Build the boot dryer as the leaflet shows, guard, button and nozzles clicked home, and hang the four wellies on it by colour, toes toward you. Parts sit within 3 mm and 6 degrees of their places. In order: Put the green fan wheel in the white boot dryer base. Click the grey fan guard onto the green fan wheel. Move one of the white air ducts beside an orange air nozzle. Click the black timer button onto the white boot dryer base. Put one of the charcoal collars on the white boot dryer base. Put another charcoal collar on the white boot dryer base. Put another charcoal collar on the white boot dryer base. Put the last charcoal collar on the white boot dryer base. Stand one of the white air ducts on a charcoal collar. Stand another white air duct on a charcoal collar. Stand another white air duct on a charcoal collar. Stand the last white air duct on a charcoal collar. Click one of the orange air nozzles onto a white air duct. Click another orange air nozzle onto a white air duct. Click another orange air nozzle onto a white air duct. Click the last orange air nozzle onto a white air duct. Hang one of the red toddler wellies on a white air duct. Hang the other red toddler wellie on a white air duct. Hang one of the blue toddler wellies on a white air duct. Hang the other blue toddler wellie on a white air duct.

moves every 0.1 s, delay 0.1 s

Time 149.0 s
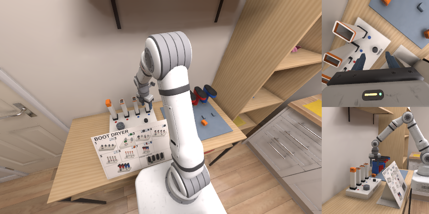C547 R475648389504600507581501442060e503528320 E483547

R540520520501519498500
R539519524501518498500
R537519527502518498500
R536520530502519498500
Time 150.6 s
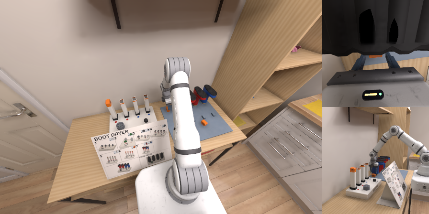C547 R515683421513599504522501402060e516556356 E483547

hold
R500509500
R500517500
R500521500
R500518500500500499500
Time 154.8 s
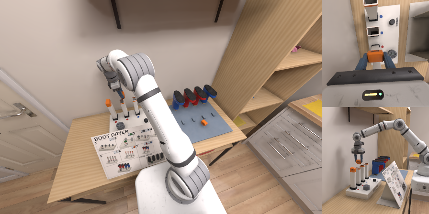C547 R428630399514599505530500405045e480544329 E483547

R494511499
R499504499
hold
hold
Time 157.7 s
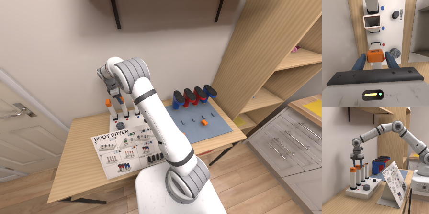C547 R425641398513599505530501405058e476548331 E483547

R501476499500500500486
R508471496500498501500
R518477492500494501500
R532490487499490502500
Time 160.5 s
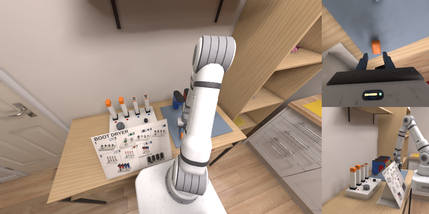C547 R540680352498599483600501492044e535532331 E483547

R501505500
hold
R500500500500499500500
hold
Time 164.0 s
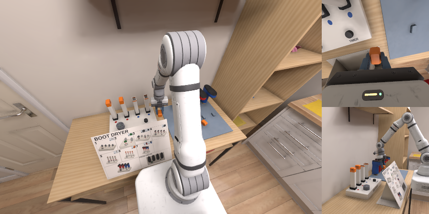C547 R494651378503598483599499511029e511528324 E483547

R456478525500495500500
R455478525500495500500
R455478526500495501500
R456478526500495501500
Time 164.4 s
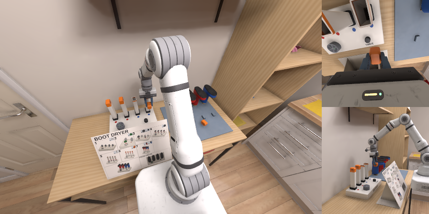C547 R475642389504598483598499519029e503532327 E483547

R457479525500495500500
R457482525501495500500
R459487524501495501500
R469498518500496501500
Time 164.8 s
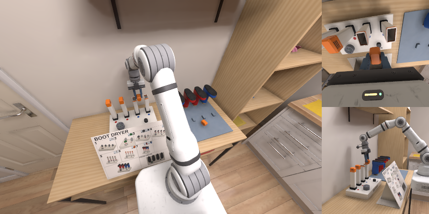C547 R456633399505598483597500526029e494539333 E483547

R482508511
R492508504500499500500
hold
hold
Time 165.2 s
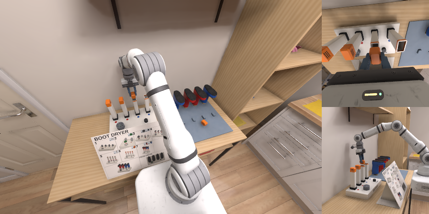C547 R447634405505598483595500530029e489546338 E483547

hold
hold
hold
R501505500
R501511501
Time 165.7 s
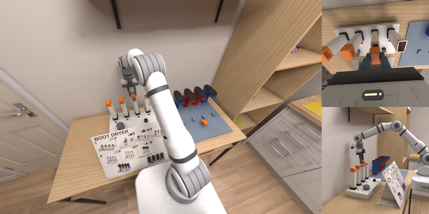C547 R447634405505598483595500530029e489546338 E483547

R500514501
R500513500
R500511499
R500512499
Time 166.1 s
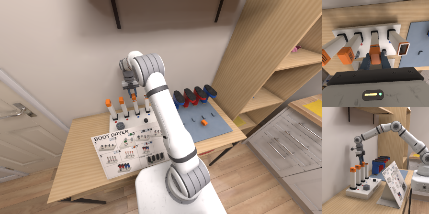C547 R447639405505599484595500530029e488548339 E483547

R500515500
R500515500
R500519500
R500522500
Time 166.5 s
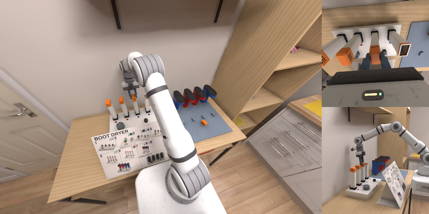C547 R447640406505599484595500530029e487548341 E483547

hold
hold
R500518500
hold
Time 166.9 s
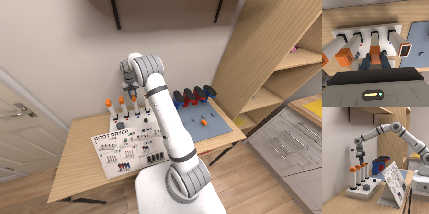C547 R447641406505599484595500530029e487549341 E483547

R500517500
R500509500
R500502500500500500513
R500501500
R500500499
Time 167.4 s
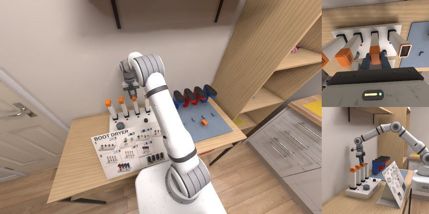C547 R447641405505599484595500530033e488548340 E483547

hold
hold
hold
hold
R500488500
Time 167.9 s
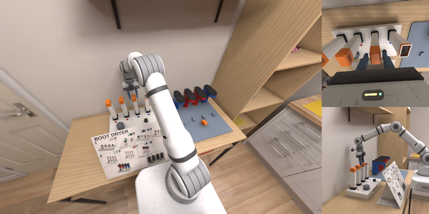C547 R447641405505599484595500530042e488548340 E483547

R502475500
R507464499
R516461497500499500503
R530470495501499500500
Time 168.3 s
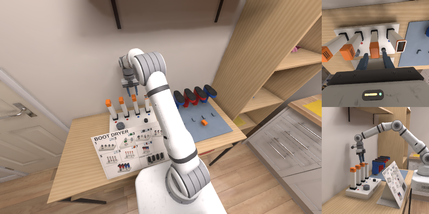C547 R448632405505599484595500530042e490545337 E483547

R543485493502498500500
R550499492
R552507492501498501500
R552513492501497501500
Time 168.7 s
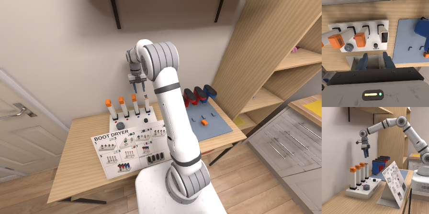C547 R464624403505599486595500532045e499536331 E483547

R552515491502497500500
R551516491502498500500
R550516492502498500500
R550517492502497500500
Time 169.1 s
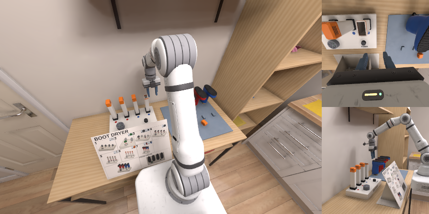C547 R486630399504599489593500536045e509530326 E483547

R550519492
R550519492501498500500
R550520492502498500500
R549521492502498500500
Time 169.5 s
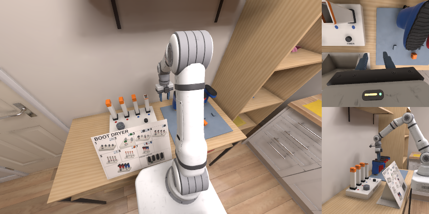C547 R508638396503600491592500539045e518528324 E483547

R548521492502497500500
R548522493
R549523492501498500500
R549524492502498501500
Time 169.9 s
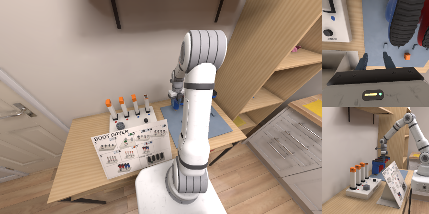C547 R529647393503600494591500542045e526528325 E483547

R548524492502498501500
R547524493501498500500
R547524493501498500500
R547525493502498500500
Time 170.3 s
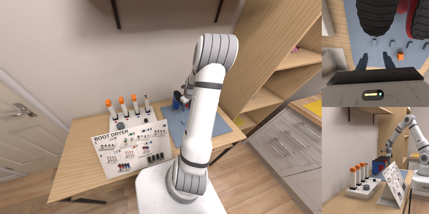C547 R549658390502600496589500545045e536531329 E483547

R547526492502498500500
R546526492502498500500
R546526493502498500500
R545527493501498500500
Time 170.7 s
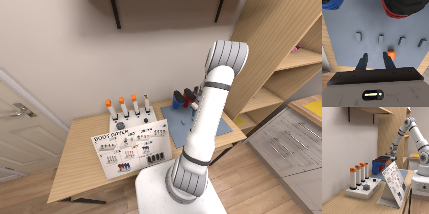C547 R570669386501600498588500548045e548537333 E483547

R542527493501498500500
R533524495501498500500
R521518496
R510510499
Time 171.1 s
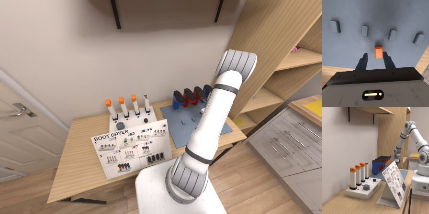C547 R587680384500600500586500550045e561545337 E483547

hold
hold
hold
hold
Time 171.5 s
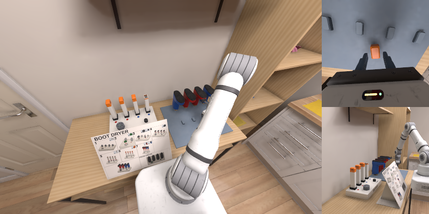C547 R589683383500600500586500550045e563547338 E483547

R500509500
R500517499500499500500
R500521500
R500518500
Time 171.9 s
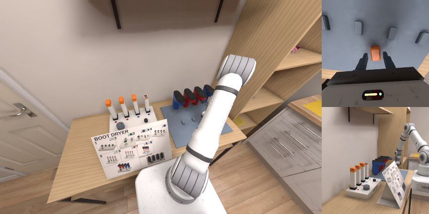C547 R589687383500600500586500551045e564549340 E483547

R500511500
hold
hold
R500500499501500500471
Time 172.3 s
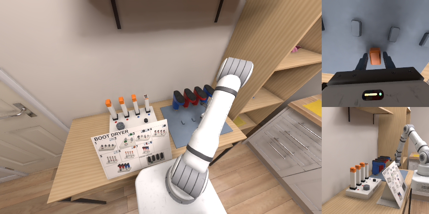C547 R589691383500600500586500551045e565552342 E483547

hold
R500500500
hold
hold
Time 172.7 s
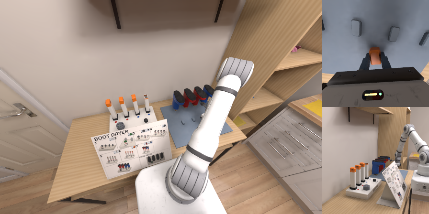C547 R589691383500600501586499551029e565552342 E483547

hold
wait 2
R495489500
R487478499499501500500
R472472498499502500500
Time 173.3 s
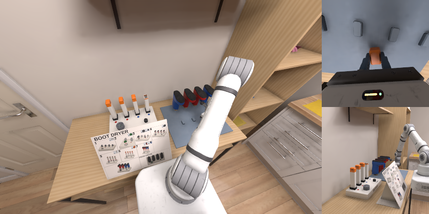C547 R588688383500600501586499551029e564551341 E483547

R458472498500502500500
R451473499500503500500
R449475500500503501500
R448476501500503501500
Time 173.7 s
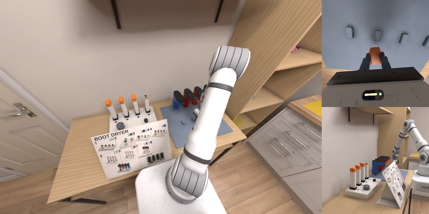C547 R571677383501600501588499548029e553541336 E483547

R448475502
R448475504500502500500
R449475506500503501500
R450476508500503501500
